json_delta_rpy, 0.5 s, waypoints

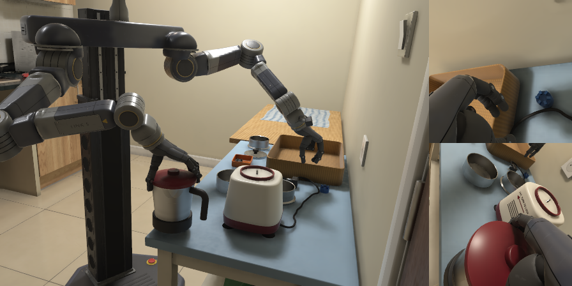R 422 -53 142, 0 0 -100, 9 100 0, 96, tips 15 -10 122, 21 120 114, 4 117 118, -13 116 116, -28 113 96. L 459 537 107, -1 0 -100, -38 -93 1, 32, tips 15 -23 124, 24 -71 125, 6 -71 125, -10 -40 66, -21 -39 60. Base. Camera 1133 -525 516, -72 63 -29, 65 76 5

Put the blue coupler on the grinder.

{"right": {"position": {"x": -0.1, "y": 0.1, "z": 1.6}, "rotation": {"roll": 0.1, "pitch": -0.1, "yaw": 0.0}, "thumb": {"thumb_x": -2.9, "thumb_y": 39.1, "thumb_z": 1.0}, "index": {"index_x": -3.0, "index_y": -20.6, "index_z": 6.3}, "middle": {"middle_x": 1.0, "middle_y": -19.0, "middle_z": 3.0}, "ring": {"ring_x": 2.1, "ring_y": -9.1, "ring_z": 3.0}, "little": {"little_x": -0.3, "little_y": 1.0, "little_z": -1.2}}, "left": {"position": {"x": 71.5, "y": 13.8, "z": -1.3}, "rotation": {"roll": 0.0, "pitch": -0.8, "yaw": -26.1}, "grip": 0.33, "thumb": {"thumb_x": -0.7, "thumb_y": 0.2, "thumb_z": 0.0}, "index": {"index_x": 0.0, "index_y": -0.6, "index_z": 0.0}, "middle": {"middle_x": 0.0, "middle_y": 0.6, "middle_z": -0.1}, "ring": {"ring_x": 0.1, "ring_y": 0.2, "ring_z": -0.5}, "little": {"little_x": 0.3, "little_y": 0.1, "little_z": 0.0}}}
